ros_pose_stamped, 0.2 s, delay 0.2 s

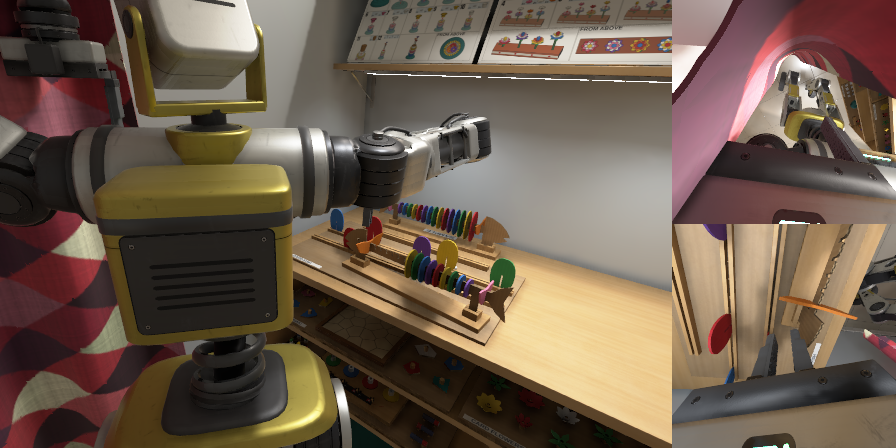R 466 -358 139, -4 6 -100, -88 47 6, 20. L 186 212 433, 0 0 -100, 0 -100 0, 110. Base. Camera -441 -54 520, 90 -21 -38, -21 -98 3
right_pose: {position: {x: 0.4663, y: -0.3580, z: 0.1395}, orientation: {x: 0.511, y: -0.859, z: -0.035, w: 0.004}}
right_gripper: {position: 0.0197}
left_pose: {position: {x: 0.1861, y: 0.2123, z: 0.4330}, orientation: {x: -1.000, y: -0.001, z: -0.001, w: 0.000}}
left_gripper: {position: 0.1100}
base: {forward: 0.0000, left: 0.0000, turn_left: 0.000}

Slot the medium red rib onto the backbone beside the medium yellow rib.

right_pose: {position: {x: 0.5322, y: -0.3308, z: 0.1139}, orientation: {x: 0.334, y: -0.943, z: -0.001, w: -0.001}}
left_pose: {position: {x: 0.1860, y: 0.2124, z: 0.4331}, orientation: {x: -1.000, y: -0.001, z: -0.001, w: 0.000}}
base: {forward: -0.0001, left: 0.0000, turn_left: 0.000}
